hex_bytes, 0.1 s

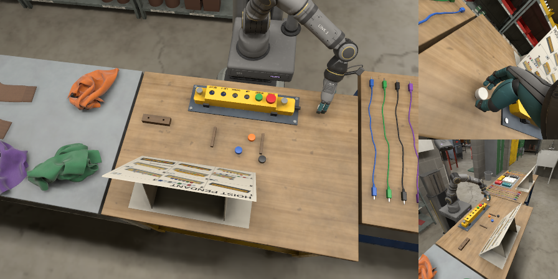R 356 1007 541, 0 100 0, -43 0 -90, 35, tips 13 16 105, 20 63 105, 5 63 105. Base. Camera 1035, -6 92 38, 100 7 0

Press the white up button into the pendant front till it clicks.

800800800800800800ABF8018198008007F18008037F1800800800800
